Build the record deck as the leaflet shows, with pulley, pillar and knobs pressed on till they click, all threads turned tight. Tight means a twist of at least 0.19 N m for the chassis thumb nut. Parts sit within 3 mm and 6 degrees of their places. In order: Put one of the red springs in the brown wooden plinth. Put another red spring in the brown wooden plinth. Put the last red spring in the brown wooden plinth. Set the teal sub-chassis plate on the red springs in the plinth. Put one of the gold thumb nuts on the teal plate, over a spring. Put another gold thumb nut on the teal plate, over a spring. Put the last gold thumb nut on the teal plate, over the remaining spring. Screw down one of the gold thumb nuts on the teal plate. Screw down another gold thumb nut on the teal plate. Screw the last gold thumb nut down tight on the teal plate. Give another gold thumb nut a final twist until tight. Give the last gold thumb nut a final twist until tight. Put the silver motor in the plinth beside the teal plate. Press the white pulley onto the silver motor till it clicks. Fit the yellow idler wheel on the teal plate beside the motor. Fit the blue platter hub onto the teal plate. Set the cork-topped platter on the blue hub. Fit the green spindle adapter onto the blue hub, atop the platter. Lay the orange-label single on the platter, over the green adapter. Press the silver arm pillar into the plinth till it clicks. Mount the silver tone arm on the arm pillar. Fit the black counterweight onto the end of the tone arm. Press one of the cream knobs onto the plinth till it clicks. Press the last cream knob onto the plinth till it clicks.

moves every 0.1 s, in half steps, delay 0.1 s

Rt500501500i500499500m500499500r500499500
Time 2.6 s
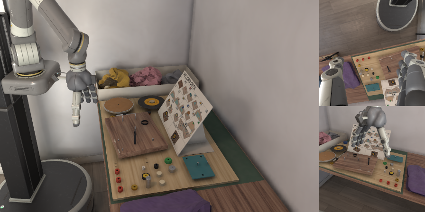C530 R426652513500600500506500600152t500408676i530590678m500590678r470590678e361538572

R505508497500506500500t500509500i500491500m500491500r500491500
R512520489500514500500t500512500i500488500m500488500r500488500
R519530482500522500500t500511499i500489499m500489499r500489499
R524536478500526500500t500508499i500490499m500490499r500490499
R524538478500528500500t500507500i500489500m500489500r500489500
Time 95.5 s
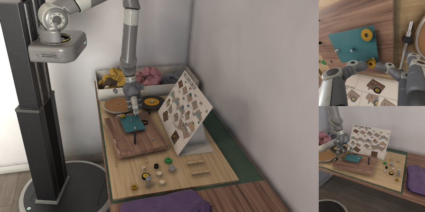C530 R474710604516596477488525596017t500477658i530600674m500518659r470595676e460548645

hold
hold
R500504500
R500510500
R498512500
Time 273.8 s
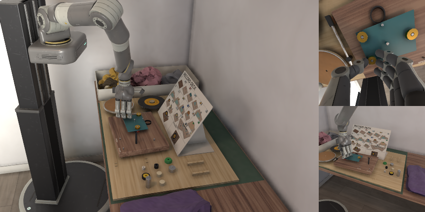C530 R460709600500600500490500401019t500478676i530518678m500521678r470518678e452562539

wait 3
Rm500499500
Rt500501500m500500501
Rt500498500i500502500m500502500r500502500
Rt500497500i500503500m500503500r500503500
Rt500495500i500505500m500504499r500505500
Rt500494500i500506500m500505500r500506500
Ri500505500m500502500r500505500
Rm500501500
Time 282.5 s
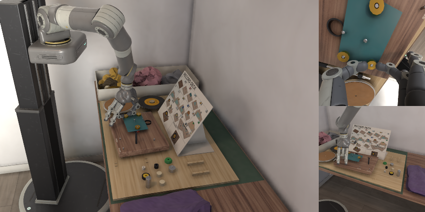C530 R460714600495600497415495447018t500478657i530600674m500520659r470599674e453570538

Ri500494502
Rr500497501
R500500500500502500500
hold
Rt500513493m500478488
Rt500504498m500492497r500501500
Rt500499500m500500501
Rt500498500m500502500
Rt500497500m500503500
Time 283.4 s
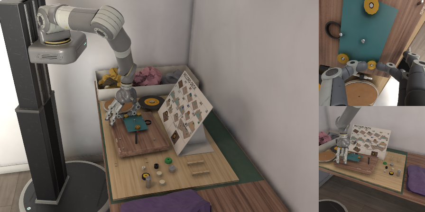C530 R460714600495600497414495449023t500476658i530594676m500522660r470595676e452571537

Rm500502499
Rt500498500i500502499r500502499
Rt500498500m500501500
R500500500500494500500t500499500
R500500500500462500500i500509496r500508495
R500498500500426500500i500511495r500512494e512488516
R500498500500412500500i500514493r500513493
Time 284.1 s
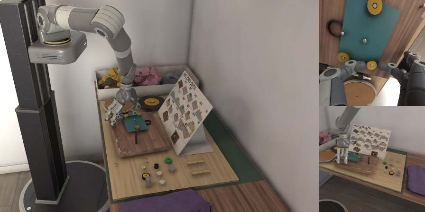C530 R460714600496600497421495439027t500473657i530597674m500524660r470598675e453570538

R500500500500416500500i500515490r500514491e512488518
R500500500500448500500i500514490r500513491
R500500500500482502500i500512491m500501500r500512491
hold
Ri500505496r500504496
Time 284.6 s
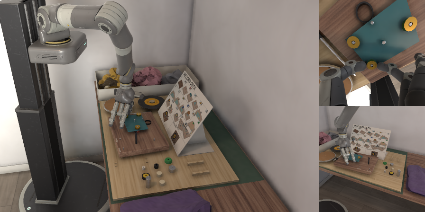C530 R461714599498600495467495406028t500473657i530620661m500524660r470621660e456567542

Rt500504500i500504497m500496500r500503497
Rt500505500m500495500r500502498
hold
Rt500502499m500495498
Rt500508496i500496503m500484492r500500499
Rt500514492i500493506m500475485r500496503
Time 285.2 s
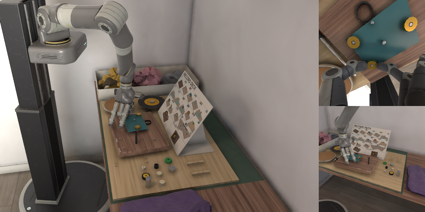C530 R461714600498600495466495406023t500476658i530625657m500522661r470622660e456567542

Rt500517491i500492506m500472483r500493506
Rt500518490i500492506m500472483r500494505
Ri500492506r500495503
Ri500492505r500496503
Ri500492505r500497502
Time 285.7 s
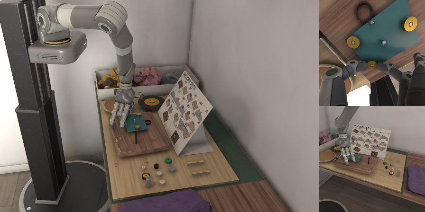C530 R461714599498600495466495406019t500477657i530614665m500520659r470611668e456567542

Ri500492505
R500502500500504500500i500492505
R500502500500526500500i500492505e497506495
R500502500500548500500i500491504r500499501e491512486
R500502500500558500500
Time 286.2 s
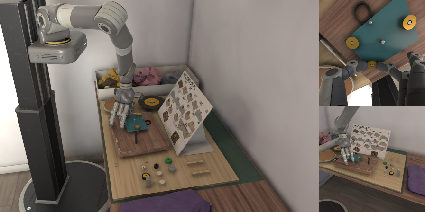C530 R460714600497600496455495411019t500477657i530601673m500520659r470608670e455568540

R500502500500560500500e491512488
R500502500500560500500i500498501m500473484r500500499
R502502500498556500500e491514486
R502502500498538500500
R502502500500520500500
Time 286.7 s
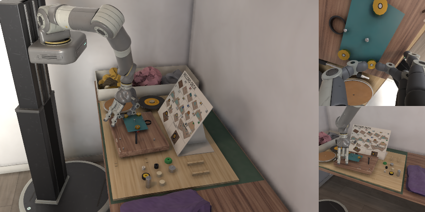C530 R460714600495600497419495442018t500478657i530595676m500519659r470604673e453570538

hold
hold
Rt500513493m500479489r500505497
Rt500505498m500492497r500502499
Rt500499500m500501500r500501500
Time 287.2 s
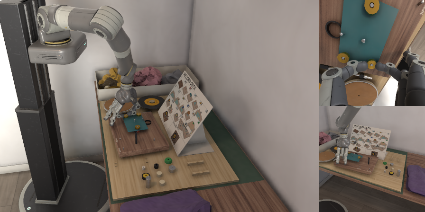C530 R460714600495600498415495448018t500478657i530595676m500519659r470603673e452571537

Rt500498500m500502500
Rt500496500m500503500
Rt500496500m500503500r500498501
Ri500505497r500503499
Rm500502500
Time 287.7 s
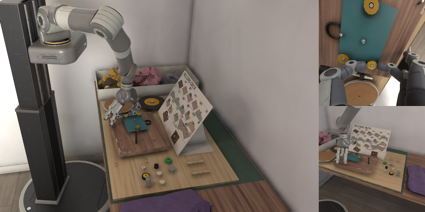C530 R461714600495600498414495450026t500474657i530595676m500523659r470602674e452571537

Ri500511495r500508495
Ri500517490m500501501r500513491
R498498500t500500501i500518489r500510493
R498484500i500515490r500513490
R500468500i500511492
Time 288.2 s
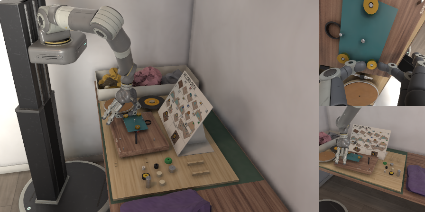C530 R460714600495600498414495450028t500473657i530615665m500524660r470614666e452571537

R500462500i500507495r500508493
R500464500
Ri500502498r500504496
R500500500r500504496
R500506500r500505496
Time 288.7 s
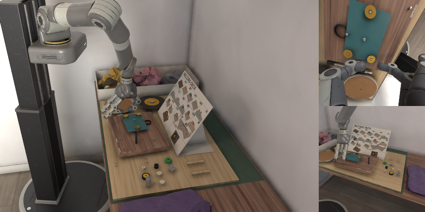C530 R460706600495600498414495450028t500473658i530624658m500524660r470621660e451562538

hold
hold
Rr500501499
Re513482520
Re527460547
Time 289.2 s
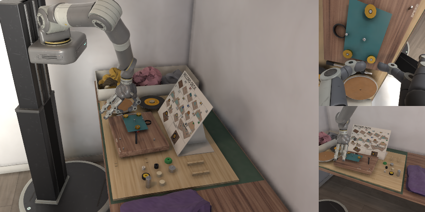C530 R460707600495600498414495450028t500473658i530624657m500524660r470625656e452561539

Re529452557
Re528456563
Re527458566
Re525462566
Re523466569
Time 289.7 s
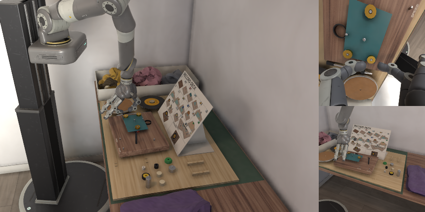C530 R460707600495600498414495450028t500473658i530624657m500524660r470625657e459550556

Re521468569
Re519472569
Re517476568
Re512480565
Re510484563
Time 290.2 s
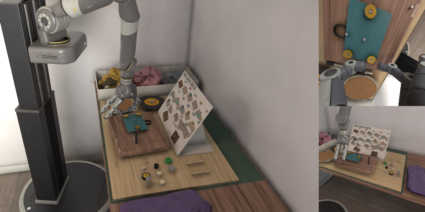C530 R460707600495600498414495450028t500473658i530624657m500524660r470625657e463543571

Re509486559
Re508488556
Re507492550
Re505494540
hold
